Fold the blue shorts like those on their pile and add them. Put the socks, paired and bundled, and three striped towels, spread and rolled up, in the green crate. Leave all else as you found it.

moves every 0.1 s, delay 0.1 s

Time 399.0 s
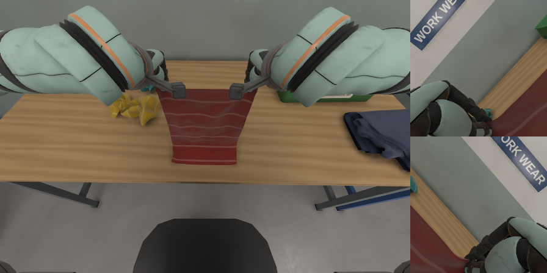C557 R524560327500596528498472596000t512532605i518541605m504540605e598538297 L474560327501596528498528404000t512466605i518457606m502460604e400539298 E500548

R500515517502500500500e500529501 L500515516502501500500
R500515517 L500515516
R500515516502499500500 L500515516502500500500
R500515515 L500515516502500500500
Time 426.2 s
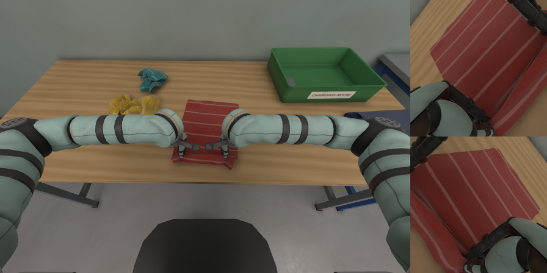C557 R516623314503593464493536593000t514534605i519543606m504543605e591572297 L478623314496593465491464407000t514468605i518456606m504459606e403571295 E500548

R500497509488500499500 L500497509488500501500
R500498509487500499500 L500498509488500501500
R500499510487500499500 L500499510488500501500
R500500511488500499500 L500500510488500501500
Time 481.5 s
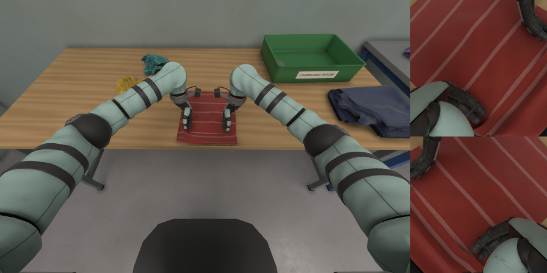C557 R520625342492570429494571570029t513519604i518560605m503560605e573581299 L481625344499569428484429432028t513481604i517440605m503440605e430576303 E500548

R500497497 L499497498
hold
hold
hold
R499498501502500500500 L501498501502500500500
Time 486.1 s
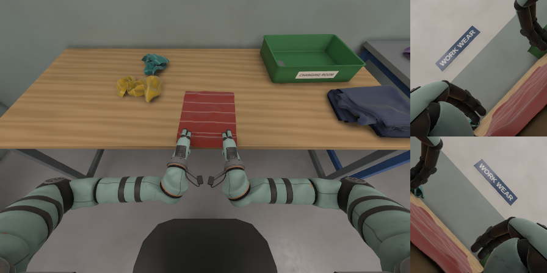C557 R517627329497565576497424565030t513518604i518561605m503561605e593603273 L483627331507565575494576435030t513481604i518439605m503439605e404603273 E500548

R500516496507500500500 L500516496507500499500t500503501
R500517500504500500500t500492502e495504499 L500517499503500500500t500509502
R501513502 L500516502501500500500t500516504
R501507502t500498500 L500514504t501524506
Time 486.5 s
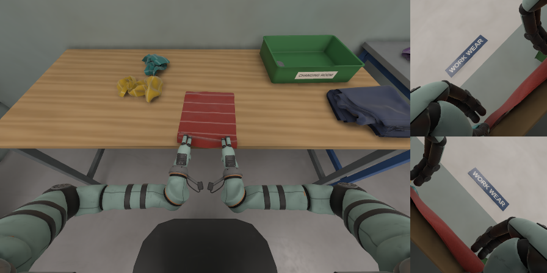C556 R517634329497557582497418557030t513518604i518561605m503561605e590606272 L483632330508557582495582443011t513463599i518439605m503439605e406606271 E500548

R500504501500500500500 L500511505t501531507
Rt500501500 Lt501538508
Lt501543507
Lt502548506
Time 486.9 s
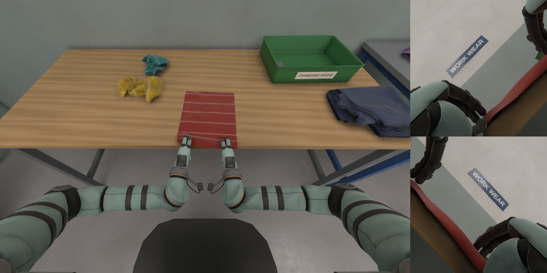C556 R517636329497557582497418556031t513517604i518561605m503561605e590607272 L483633330508556582495583444008t513459597i518439605m503439605e407607271 E500548

Lt503552505
Lt503555503
Lt504556502
Lt505556501
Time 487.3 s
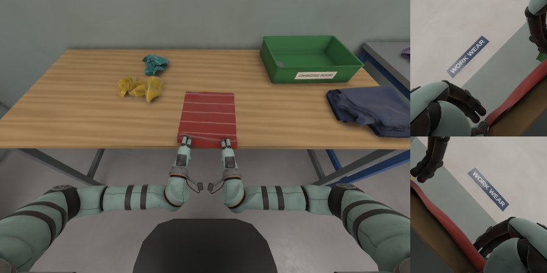C556 R517635329497557582497418557030t513518605i518561605m503561605e590607272 L483632330508556583495583444011t513462599i518439605m503439605e407607271 E500548

R501500503
R501501505 Lt506555499
R500501506 Lt507555499
R500501505 Lt508555499
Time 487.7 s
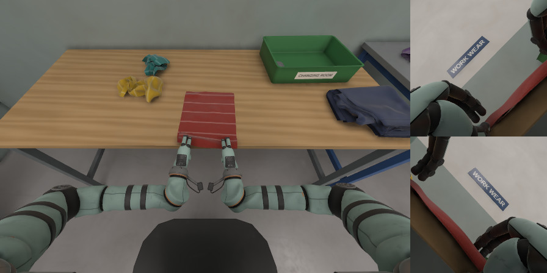C556 R518636330497557582497418557030t513518605i518561605m503561605e590607272 L483632330508556583495583445011t513463601i518439605m503439605e407607271 E500548

Lt508554499
Lt509554499
Lt509553499
R501500502 L502515505t510553500
R501500500 L503516503t510552500
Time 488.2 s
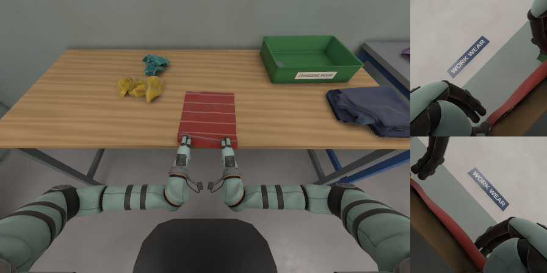C556 R518636330497557582497418557030t513518605i518561605m503561605e590607272 L482632330508556583495583445012t514463601i518439605m503439605e407607271 E500548

R501500498 L503518501
R501500497499499501500 L503518500497500501500t509552501
R501500497 L503518499t509553501
R501500497 L503518498497500502500t508553502
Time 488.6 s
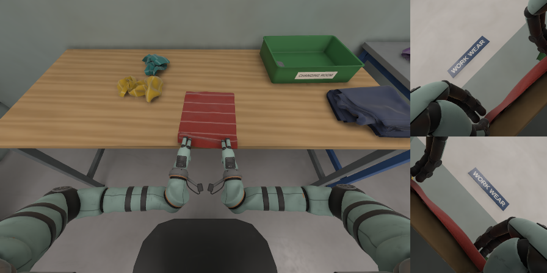C556 R518636328496557582497418557030t513518605i518561605m503561605e591607271 L483633329508556583495583445007t515459599i518439605m503439605e407608270 E500548

R501499496 L502518499497500502500
R501498496 L501509499498500501500t497501500
R500499496 L499507497t493479502i500506500m500507500
Lt492476502i500509500m501510499
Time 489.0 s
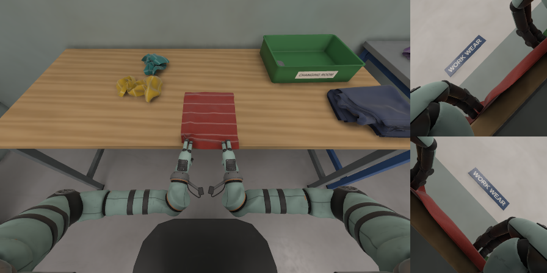C557 R517636326496557582498418557030t513518605i518561605m503561605e591607269 L483637326508557582494582443063t522507603i517432606m503432606e408609267 E500548

Lt495484499i500512499m501513498
Lt496492499i500514499m501515498
Li500516498m500516497
L500505500i500517498m500517497
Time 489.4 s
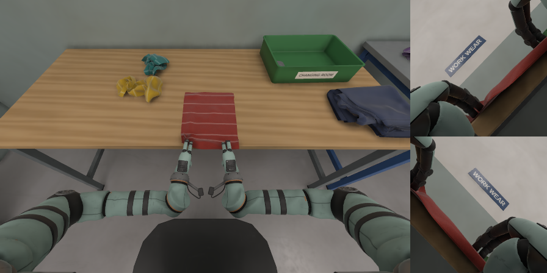C557 R517636325496557582498418557030t513518605i518561605m503561605e591607269 L483638326508557582494582444040t514483605i518431606m504431607e408609267 E500548

R500499499 Li500518497m500518496
R500499498 Li500519497m501519495
R499499497 Li500520496m501520494
Li499520496m500521494
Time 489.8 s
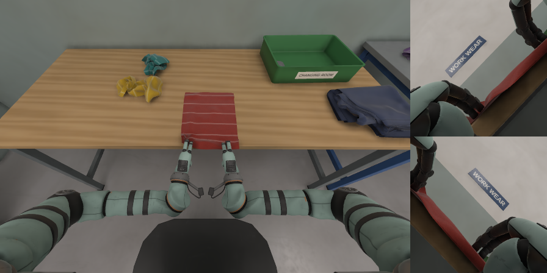C557 R517636325496557582498418557030t513518605i518561605m503561605e591607269 L483637326508556582494583444036t512482605i518433606m504433606e408609267 E500548

Li499521496m500521494
Li499521495m500522493
R500499500 Li499522495m501522493
L499506499i499522494m501522492e500499503
L499504499i499522494m501523492e499498503
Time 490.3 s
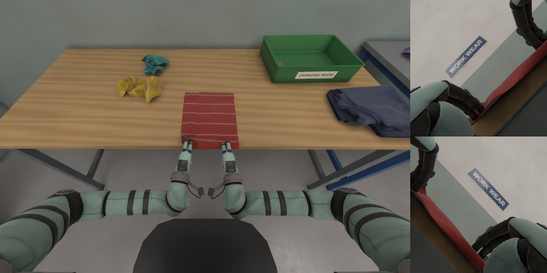C557 R517636325496557582498418557030t513518605i518561605m503561605e591608268 L483637326508556582494583444034t512482605i518436606m503435606e408609267 E500548

L499501499i500522494
L499499499
L499500498
L499502499i499513496
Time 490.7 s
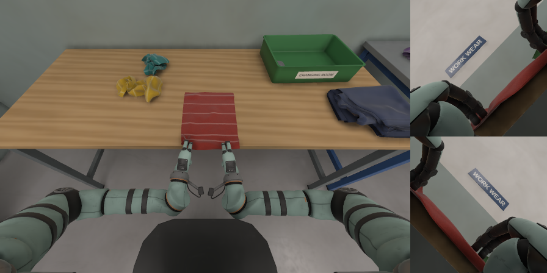C557 R517636324496557582498418557030t513518605i518561605m503561605e591608268 L483635326508557582494582443023t512482605i518446604m504446603e407608268 E500548

Li499509497m500510496
L499504499i499507498m500508497
Li499505498m500506498
L499504498i499504499m500504499
L499504497i499503499m500503499
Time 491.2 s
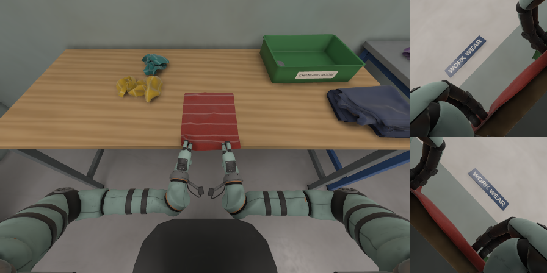C557 R517636324496557582498418557030t513518605i518561605m503561605e591608268 L483634326508557582494582443022t512482605i518447604m504447603e407608268 E500548

L498503496i500502500m500502500
L498503495i500502500m500502500
L499502494i500501500m500502500
L499501495m500502499
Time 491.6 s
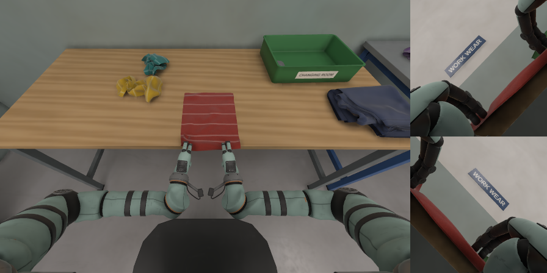C557 R517636324496557582498418557030t513518605i518561605m503561605e591608268 L483635324508558581494582443026t512482605i517444605m503443605e407608267 E500548

L499501496i500501500m500502499
Li500498500m500501499
Li500495501m500499500
Li500495501m500498501
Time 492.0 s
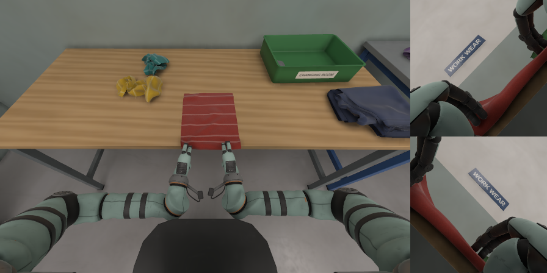C557 R517636324496557582498418557030t513518605i518561605m503561605e591608268 L483636323508558581494581442025t512482605i517444605m503445604e406609266 E500548

Lm500497501
Lm500496501
hold
L500500500m501497501
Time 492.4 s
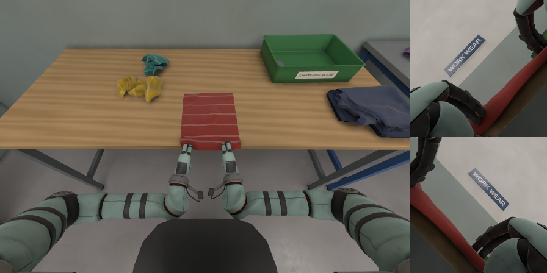C557 R517636324496557582498418557030t513518605i518561605m503561605e591608268 L483636323508558581494581442028t512482605i517440606m503442605e406609266 E500548

Lm501497501
hold
Lm500498501
hold
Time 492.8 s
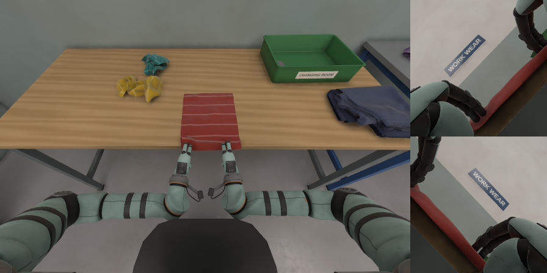C557 R517636324496557582498418557030t513518605i518561605m503561605e591608268 L483636323508558581494581442030t512482605i517440606m504439605e406609266 E500548

hold
Li501500499
Lm499500500
Lm499501500
L500499500
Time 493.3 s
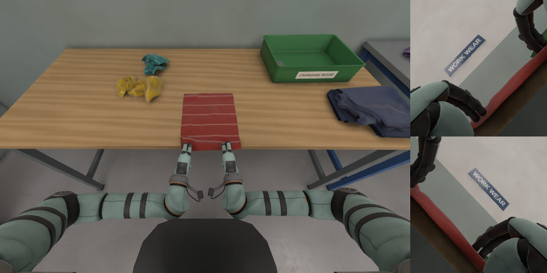C557 R517636324496557582498418557030t513518605i518561605m503561605e591608268 L483636323508558581494581442031t512482605i518440605m503438606e406609266 E500548

hold
Rt500504500i500496500m500496500 Lt500495500i499503501m500505500
R500497500t500505500i500495500m500495500 L500498500m500506500
Rt500505500i500495500 L500497501501500500500t500495500i500504501
R500497500501500500500t500505500i500495500m500495500 L500497501t500495500i500506500m500507499
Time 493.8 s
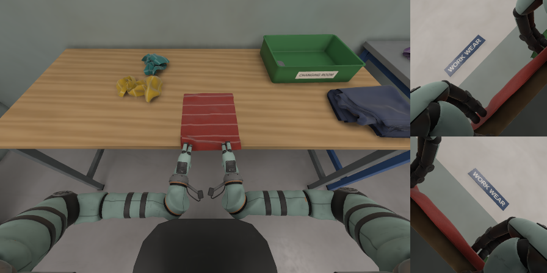C557 R517635324496557582498418557023t513522605i518557605m503558605e591607268 L483635323508558581494581442024t512478605i517442606m503441606e406609266 E500548

R500497500t500504500i500495500m500495500 L500497501501500500500t500496500i500507500m500507499
R500496500501500500500t500504500i500494500m500495500 L499497501t500496500i500507499m500506499
Rt500504500i500494500m500495500 L499497501501500499500t500495500i500507500m500506500
R500497500501501500500t500505500i500494500m500495500 L500497501t500495500i500507500m500506500
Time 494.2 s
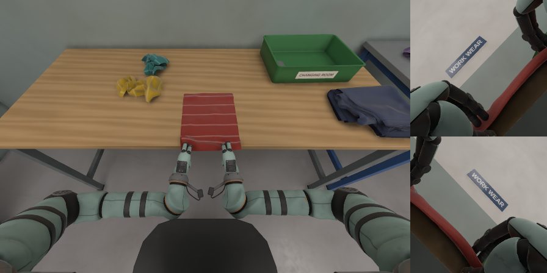C557 R517634325496556583498417556015t513526605i518553606m503553605e591607268 L483634324508557582494582443013t513473605i518449606m503447605e406608266 E500548

R500496500t500506500i500493500m500494500 L500497501502500500500t500495500i500506500m500505500
R500496500501500500500t500507499i500492499m500494499 L500497502t500494500i500508499m500506500
Rt500508499i500491499m500493499 Lt500494499i500508498m500506499
R500499500501500500500t500504499i500491498m501492499 Li500508498m500506500
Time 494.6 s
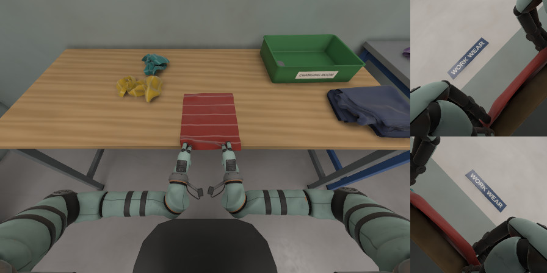C557 R517633325496555583498417555011t513526606i518549607m503550607e591607268 L483633324508555583494583445006t512471605i518453606m503452606e406608267 E500548

Ri499496499m501493499e499498504 L500499501t501497499i500508498m501507499
Rm500492499 Lt502494499i499504499m501503499
R500499500 Lt502485496i498509497m501505497
Rt500511497i499492497m500495497 Lt503477492i498512495m500507496
